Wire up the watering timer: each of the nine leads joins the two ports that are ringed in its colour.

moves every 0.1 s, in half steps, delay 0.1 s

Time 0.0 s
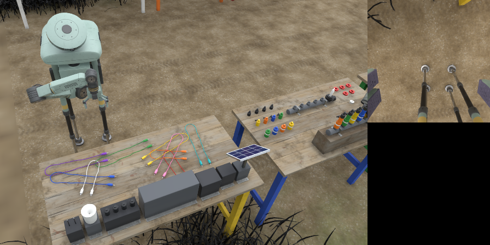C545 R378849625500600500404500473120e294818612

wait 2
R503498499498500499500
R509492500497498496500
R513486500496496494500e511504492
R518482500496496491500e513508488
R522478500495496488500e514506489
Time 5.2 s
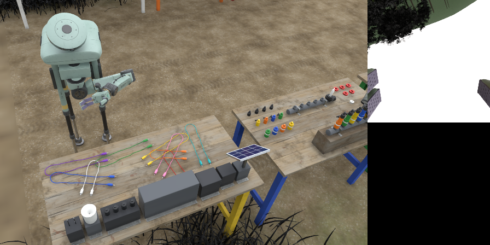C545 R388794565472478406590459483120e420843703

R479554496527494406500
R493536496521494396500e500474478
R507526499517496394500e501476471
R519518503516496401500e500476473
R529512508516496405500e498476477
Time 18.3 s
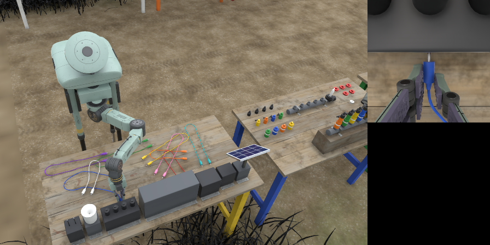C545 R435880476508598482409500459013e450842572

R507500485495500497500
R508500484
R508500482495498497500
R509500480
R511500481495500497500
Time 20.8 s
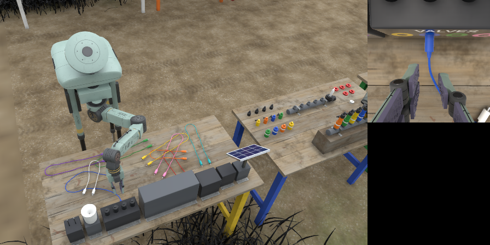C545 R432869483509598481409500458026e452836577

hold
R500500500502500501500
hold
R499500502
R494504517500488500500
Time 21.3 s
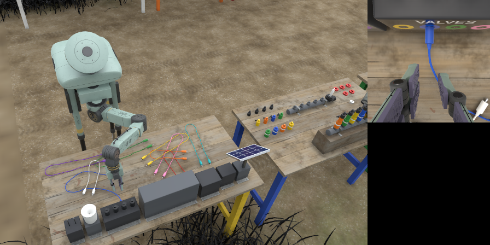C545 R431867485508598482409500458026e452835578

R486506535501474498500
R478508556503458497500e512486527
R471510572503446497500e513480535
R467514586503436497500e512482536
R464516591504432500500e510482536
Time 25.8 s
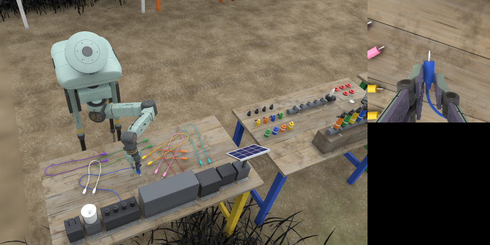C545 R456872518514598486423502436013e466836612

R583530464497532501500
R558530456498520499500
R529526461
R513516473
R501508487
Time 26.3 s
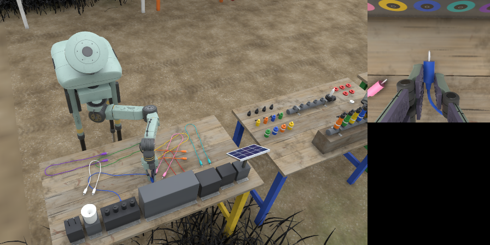C545 R476879510508598481409499458013e467844608

R500502496
hold
R498500499
hold
hold
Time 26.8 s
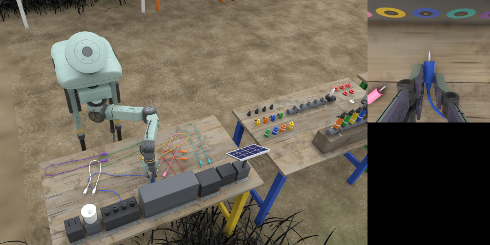C545 R476880508509598480409500458013e467845607

R497500501
hold
hold
hold
R513500482
R525500465502500501500
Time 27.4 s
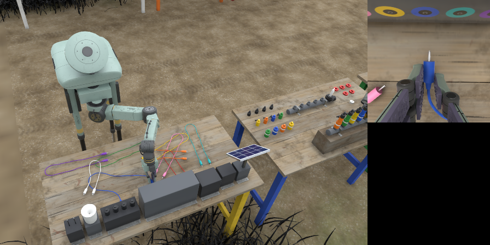C545 R476880508509598480409500458013e467845607

R523502464
R520500472e490490469
R515500478
R511500481
R508500484
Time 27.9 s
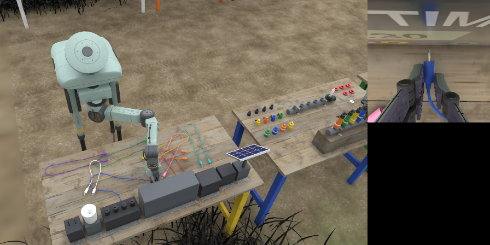C545 R481880499508598481409500458013e464844597

R507500485
R506500487
R506500487498500499500
R507500485496500498500
R508502484495500496500
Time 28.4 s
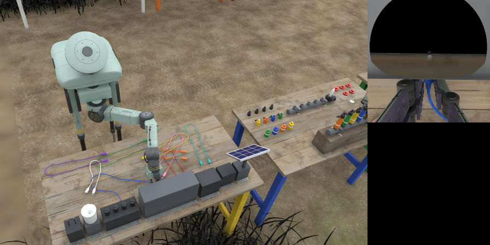C545 R483880496508598481409500458013e463844594

R508500482495500496500
R510502478495500497500
R511502476
R509502480495500497500
R509502480
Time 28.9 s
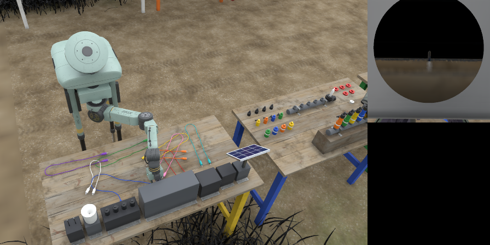C545 R484880495509598482409500458014e462844591

hold
R503502493495500497500
R498502504496500498500
R497502505
hold
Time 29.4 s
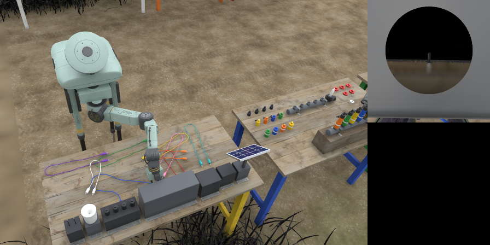C545 R484880494510597480410500457013e462844592

hold
R497500503502500501512
hold
hold
hold
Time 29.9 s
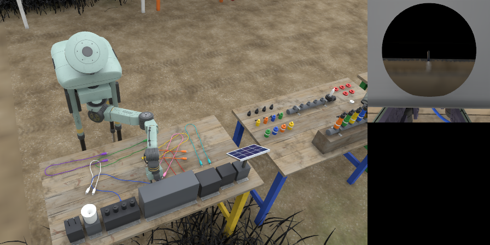C545 R483880495510598480410500457023e462844592

R501498503
R496482509
R491464520e501476516
R482454538502500501500e504470529
R476452551504500502500e506474538
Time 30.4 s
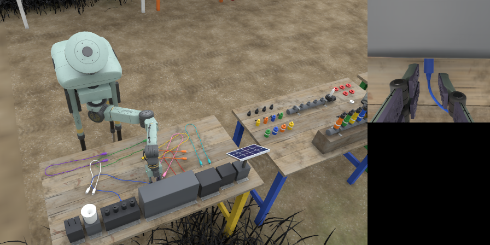C545 R482875498510598480410500457026e462842594

R479462545504500502500e505480531
R485474533503500503500
R492488516
hold
hold
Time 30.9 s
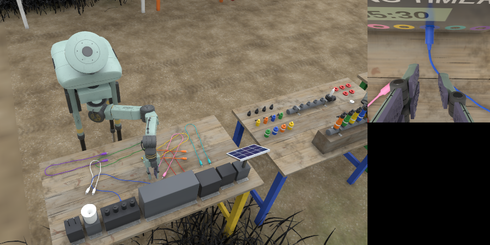C545 R478867507508598482410500457026e464838602

R500500500
hold
hold
hold
R502500501
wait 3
R493502519501514498500
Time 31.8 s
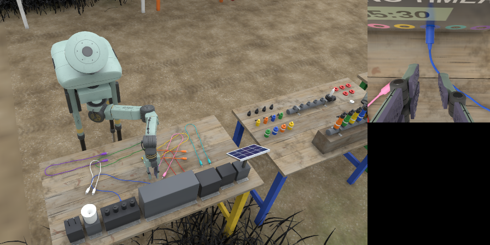C545 R478867507508598483410500457026e464838602

R484504543501528498500
R478506571501544498500e517516572
R472510588501558498500e517522587
R467512599501566498500e513528596
R466512607501570498500e504518605
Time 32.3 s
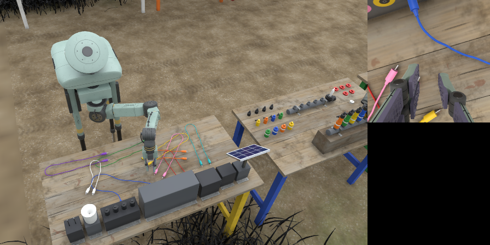C545 R473869523504598481400503493026e467841616

R466510612503572497500e495508610
R464510611502572496500e486502610
R466512601501566498500e481502597
R470510588502556501500e482512576
R478506567502544501500e482504562
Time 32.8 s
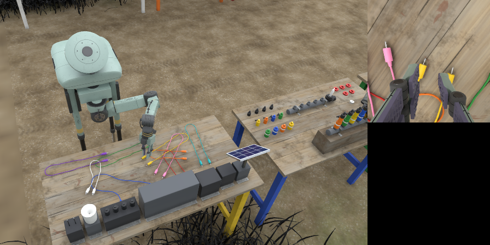C545 R464872552496598481416506553026e466844645

R485504546502530501500e482486543
R491502524502516501500e489486524
hold
R500502500
hold
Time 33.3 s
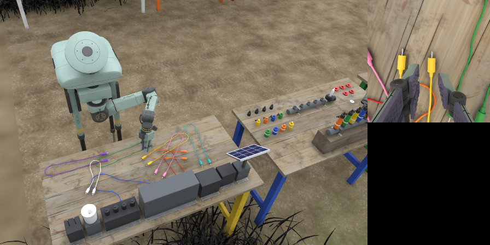C545 R462873560492598483427506568026e463843656

R500504500
R502524501500502500500
R503548503
R503564503500502500500e500534513
R501566503e499532511
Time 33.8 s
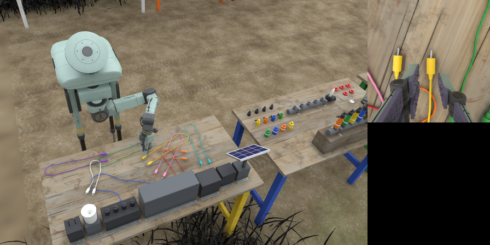C545 R462880561492598483428506569026e463847656

R499552502e499528511
R500534500e500520504
R500518500e499506502
hold
hold
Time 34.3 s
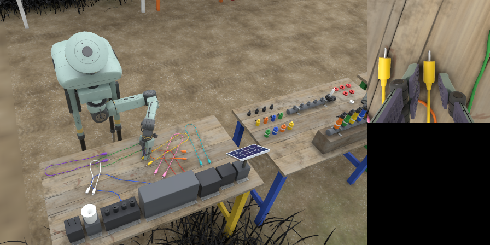C545 R462890561492598483428506569026e463853658

hold
R500502500500500500474
hold
hold
hold
hold
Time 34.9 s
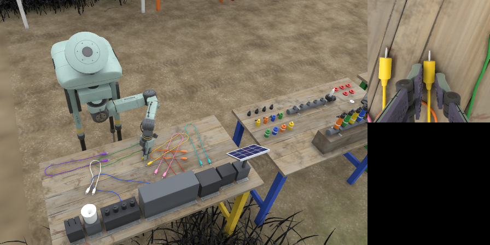C545 R462890561492598483428507569014e463853659

hold
hold
hold
R500488500
R502464501
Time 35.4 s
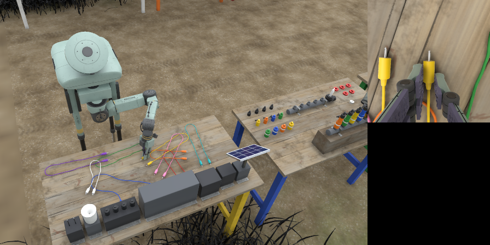C545 R462890561492598483428506569013e463853659

R510436507497490501500
R522414519496474505500e488460516
R538406531493456506500e479454532
R551410541490440507500e470458546
R560418550488430508500e464462549
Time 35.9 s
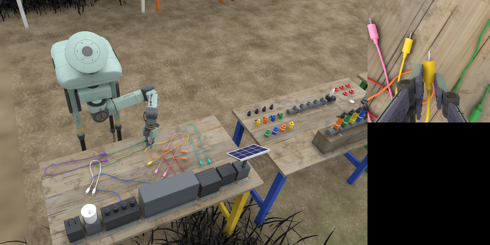C545 R468870566494597477413506549013e461844662

R565424554488426508500e461464550
R566430553487424505500e461466546
R566430553486424502500e458462542
R566430553486424498500e455458539
R566430553485424495500e456456533
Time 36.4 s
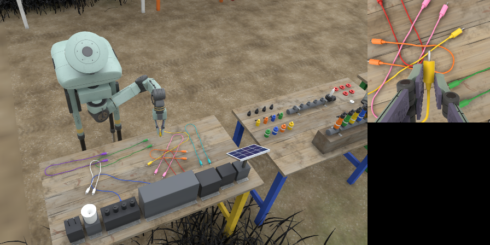C545 R486850580509593465402503481013e451835674

R565430554485424493500e458454524
R565432554488426492500e475470511
R567428555489424490500e497490497
R567426555488424488500e509494486
R561420550488430483500e509488480
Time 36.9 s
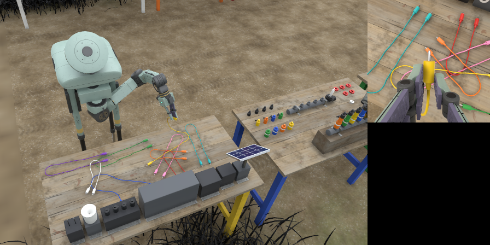C545 R505830595540587471439501421013e443826679

R554404545489436475500e515488472
R545390536490448469500e520490465
R530380525491462463500e520490467
R516376514493478457500e515492472
R505372504494492455500e514496475
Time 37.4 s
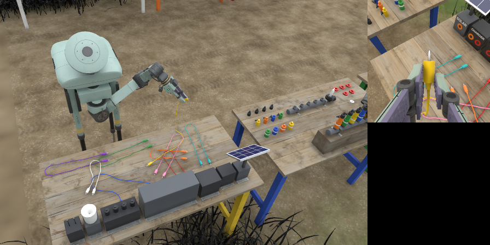C545 R517801605571570488483500401013e447823671

R500370500495498454500e516498474
R498370499496500452500e517498473
R497372497495500454500e513494471
R497372497495500454500e519498465
R496374498495500454500e524502458
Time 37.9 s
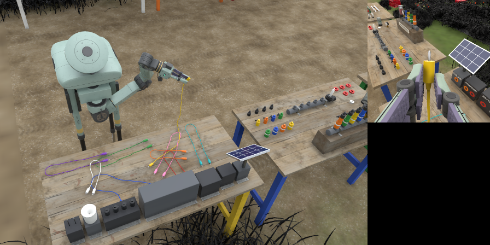C545 R517769605591538486485499401013e451820664

R498380499496500456500e524504454
R499386497497500459500e523506451
R499394497497500459500e519502454
R499400497498500462500e517502453
R501406498496500465500e513498458
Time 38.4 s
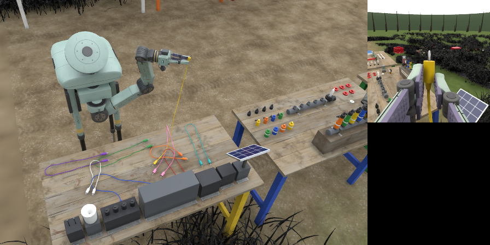C545 R516735605599497485485500401013e456820651

R500414496497500468500e511498457
R500418496497500468500e508496464
R502420496497500468500e501492474
R501420498498500471500e501488465
R499422497498500471500e503490460
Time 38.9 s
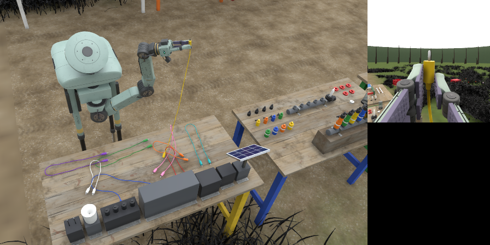C545 R516712606594470486485500401013e457817641

R498420495496498470500e500488462
R500428496497498472500e498488462
R499442497499500478500e498490466
R499460497499500484500
hold
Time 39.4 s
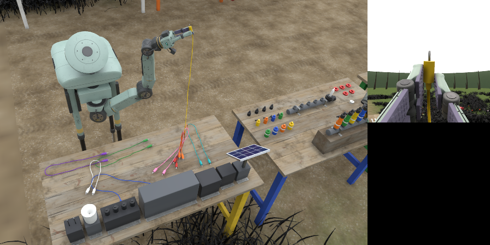C545 R516693605585449487485500401013e456813631

R501498498
R501500498501500498500
R501500498
hold
hold
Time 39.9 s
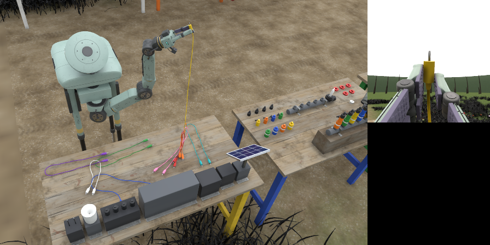C545 R516692605584447488485500401013e456813630

hold
hold
hold
hold
hold
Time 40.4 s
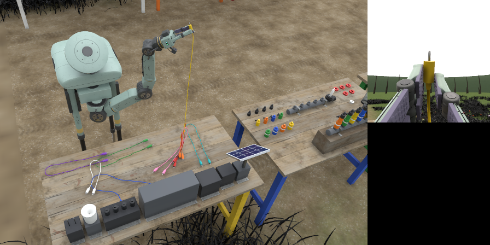C545 R516692605584447488485500401013e456813630

hold
hold
R500494500
R500478500e498478499
R498462499e498462499
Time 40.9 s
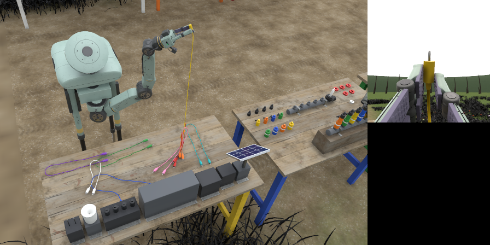C545 R517691605584447488485500401013e456812630

R499450502e496450498
R502454501e496452498
R500458500e498456499
R498466499e504466502
R498480499e509482504
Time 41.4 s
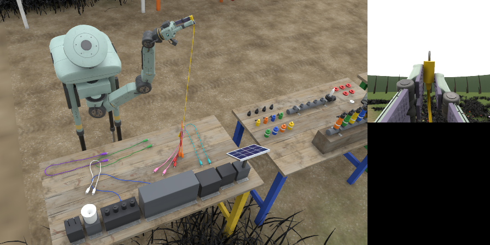C545 R516679605584447488485500401013e455801630

hold
R504502502
hold
hold
hold
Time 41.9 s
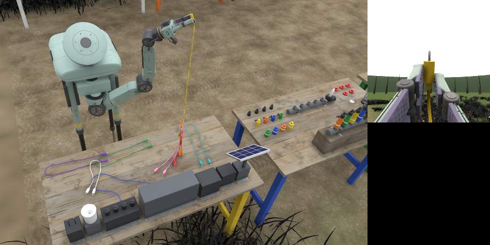C545 R517678605584447488485500401013e456799630

hold
hold
hold
hold
hold
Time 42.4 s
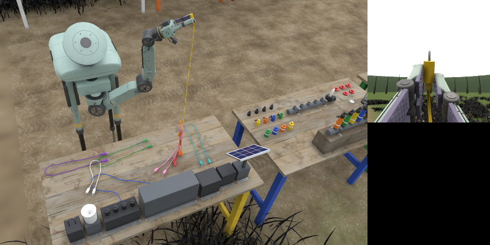C545 R516678605584447488485500401013e456798630

hold
hold
hold
R495478497499500488500
R489454495498502477500
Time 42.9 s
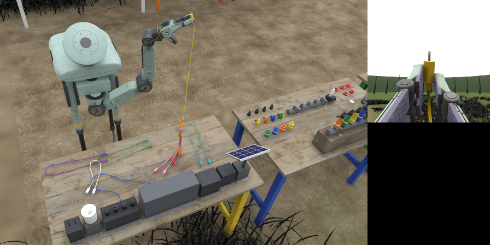C545 R516677605583446488485500401013e456798630

R486434491495502467500
R484424492494502460500
R480420491493502457500
R480424491493502459500
R484440492494502464500
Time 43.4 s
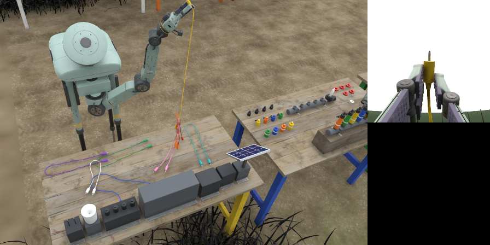C545 R512658603562422490483500401013e453794625

R489462495498502477500e479480459
R496484498e489492466
R499496497499500497500e498500481
Re500502496
hold
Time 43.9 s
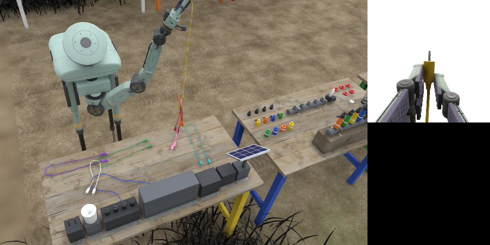C545 R511651602550414491482500402013e449789617

hold
hold
hold
hold
hold
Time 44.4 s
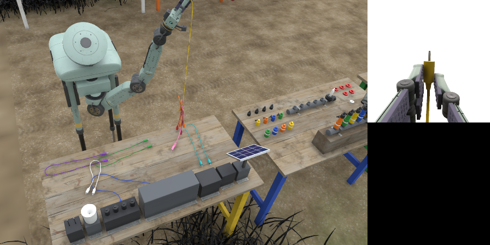C545 R511652602550414491482500402013e449789617

hold
hold
hold
hold
hold
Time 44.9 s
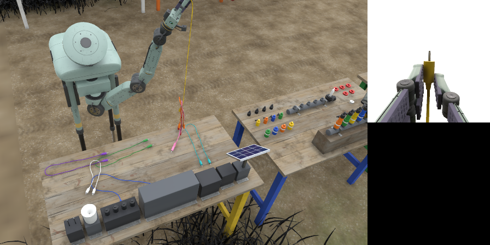C545 R511652602550414491482500402013e449789617

hold
hold
hold
hold
hold
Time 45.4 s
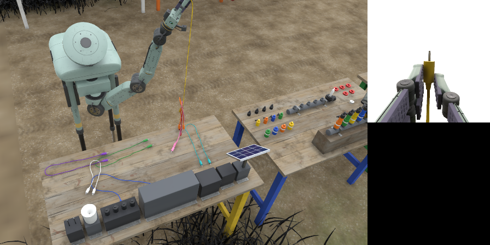C545 R511652602550414491482500402013e449789617

hold
hold
hold
hold
hold
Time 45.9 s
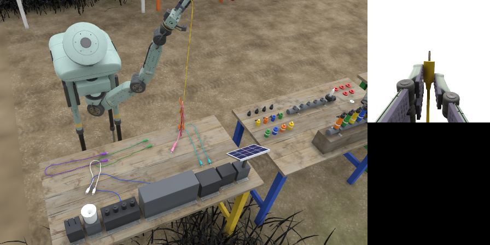C545 R511652602550414491482500402013e449789617

hold
hold
hold
hold
hold
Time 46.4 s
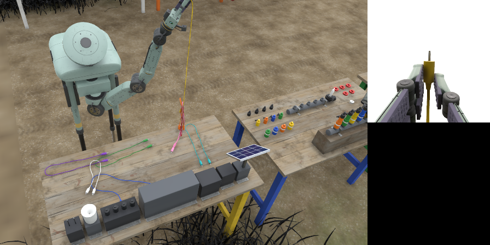C545 R511652602550414491482500402013e449789617

hold
hold
hold
hold
hold
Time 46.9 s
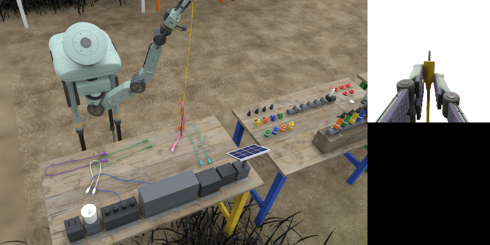C545 R511652602550414491482500402013e449789617

hold
hold
hold
hold
hold
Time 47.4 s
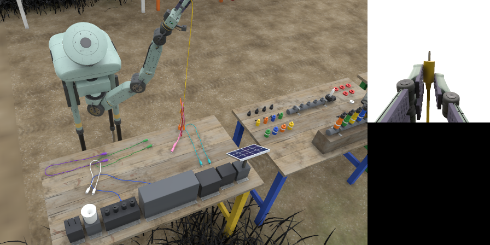C545 R511652602550414491482500402013e449789617

R498500499
R493502492500502500500
R486506483501506503500
R476510471500508504500
R469512463502510505500
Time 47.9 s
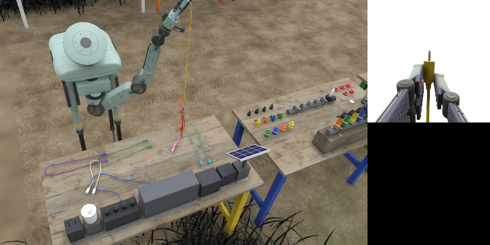C545 R508653600551415489480500402013e450790616

R466514460502512505500
R464516459502514505500
R463516456501514507500
R460516453501514507500
R456518447503516508500
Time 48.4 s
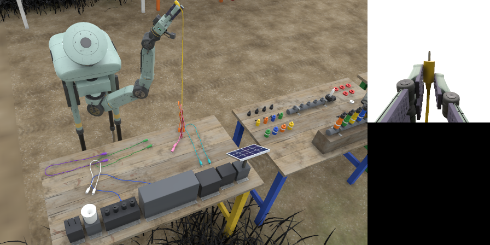C545 R498657588554418482468500405013e453796612

R449522439505518509500
R438526429505522509500e503512475
R435528421507524510500
R431528420506524511500
R433528420506524511500
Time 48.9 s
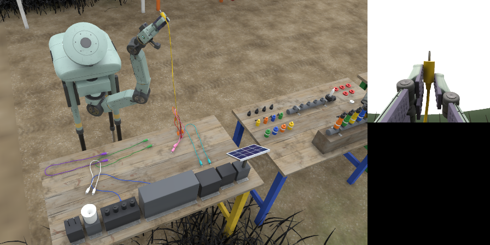C545 R482664570557424468451500413013e454800605

R440526430507522510500
R447524438507520508500
R455520446506518505500e493500481
R462516454505514504500
R463514456505514504500
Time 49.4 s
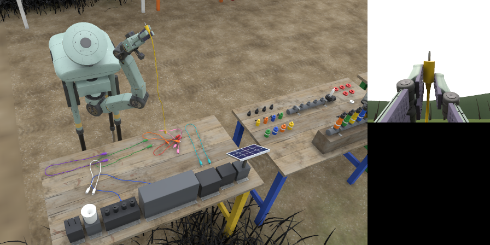C545 R467671553555430454436500423013e452801595

R463514456506514505500
R464516459505512504500
R469514466505510504500
R478510472503508503500
R484506482501506503500
